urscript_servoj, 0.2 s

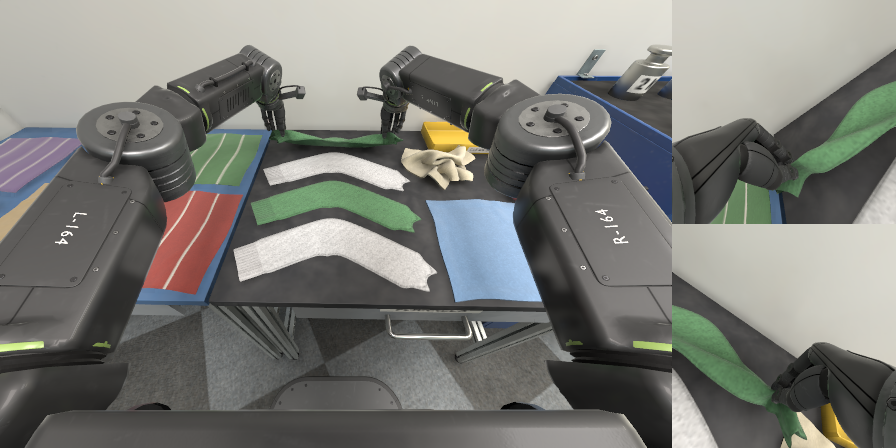R joints 102 11 -109 41 -96 61 -132, 744 -140 865, 0 0 -100, 98 -22 0, 0, tips 12 33 105, 18 42 105, 4 42 105, -10 39 103, -23 40 92. L joints 100 10 -107 34 87 -59 37, 756 156 865, 0 0 -100, -99 -16 0, 0, tips 14 -31 105, 18 -43 106, 4 -42 105, -10 -39 103, -23 -39 92. Torso joints 528. Base. Head 0 50. Camera 132 0 1193, 64 0 -77, 0 -100 0
servoj([1.7831, 0.1990, -1.9006, 0.7233, -1.6795, 1.0622, -2.3111]) # right
rq_move(255) # right
set_thumb([0.012, 0.033, 0.105]) # right
set_index([0.018, 0.042, 0.105]) # right
set_middle([0.004, 0.042, 0.105]) # right
set_ring([-0.010, 0.039, 0.103]) # right
set_little([-0.023, 0.040, 0.092]) # right
servoj([1.7515, 0.1756, -1.8701, 0.5859, 1.5162, -1.0299, 0.6526]) # left
rq_move(255) # left
set_thumb([0.014, -0.031, 0.105]) # left
set_index([0.018, -0.043, 0.106]) # left
set_middle([0.004, -0.042, 0.105]) # left
set_ring([-0.010, -0.039, 0.103]) # left
set_little([-0.023, -0.039, 0.092]) # left
set_torso([0.528])
set_base([0.000, 0.000, 0.0000])
set_head([-0.0013, 0.8739])

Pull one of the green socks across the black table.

servoj([1.8348, 0.2219, -1.8910, 0.7728, -1.6697, 1.1080, -2.3032]) # right
set_thumb([0.019, 0.074, 0.077]) # right
set_index([0.015, 0.019, 0.092]) # right
set_middle([0.004, 0.031, 0.099]) # right
servoj([1.8211, 0.1992, -1.9209, 0.6458, 1.5735, -1.0563, 0.6698]) # left
set_thumb([0.019, -0.072, 0.078]) # left
set_index([0.014, -0.018, 0.091]) # left
set_middle([0.004, -0.031, 0.098]) # left
set_base([0.000, 0.000, 0.0001])
set_head([0.0008, 0.8739])
